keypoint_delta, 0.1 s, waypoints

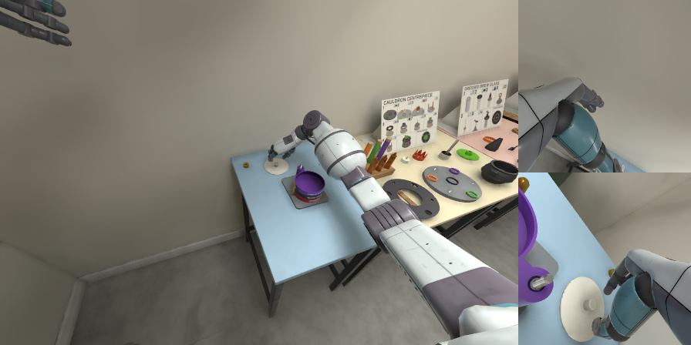R 93 599 718, -14 91 39, -95 -2 -30, 29, tips 22 24 153, 22 92 154, 9 54 93. L -384 46 458, 73 46 50, 66 -32 -68, 119, tips 21 14 152, 30 -130 154, 6 -130 154. Base. Camera 1516, 0 70 72, 100 0 0

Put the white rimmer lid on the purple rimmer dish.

R495525501492500495508500501t500506500i500494500m500500500 L500501501499500500500500500 B500500500
